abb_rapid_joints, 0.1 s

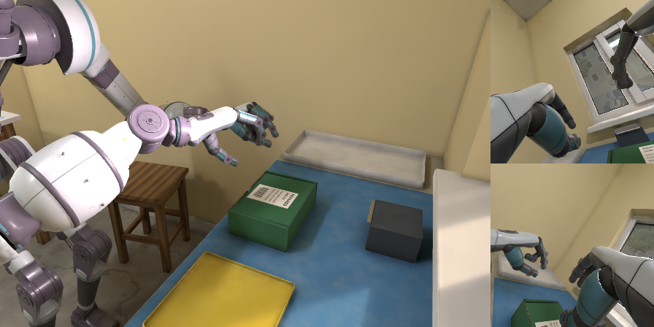R joints 84 31 -68 119 19 -39 44, 682 176 199, 40 50 -76, 48 60 64, 58, tips 21 18 153, 30 97 155, 6 97 155. L joints 20 40 -4 131 -35 -38 78, 683 342 167, 86 2 -50, -49 -23 -84, 4, tips 22 -41 153, 24 -75 155, 9 -54 93. Torso joints 393. Base. Camera 1018 -507 554, -39 80 -46, 90 44 1
T_ROB_R: MoveAbsJ [84.5,31.2,-67.8,118.9,19.0,-38.6,43.9], vmax, fine, tool0;
T_ROB_R: g_MoveTo 58.2;
T_ROB_R: Set_thumb [21.4,18.5,153.3];
T_ROB_R: Set_index [30.1,96.6,154.8];
T_ROB_R: Set_middle [5.8,97.5,154.6];
T_ROB_L: MoveAbsJ [19.6,39.5,-3.6,130.5,-35.4,-38.4,78.5], vmax, fine, tool0;
T_ROB_L: g_MoveTo 3.6;
T_ROB_L: Set_thumb [21.7,-40.7,153.4];
T_ROB_L: Set_index [23.9,-75.3,154.6];
T_ROB_L: Set_middle [8.5,-54.1,92.8];
Set_torso [393.5];
Set_base [0.0,0.0,0.0];

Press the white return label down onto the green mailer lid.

Stop;
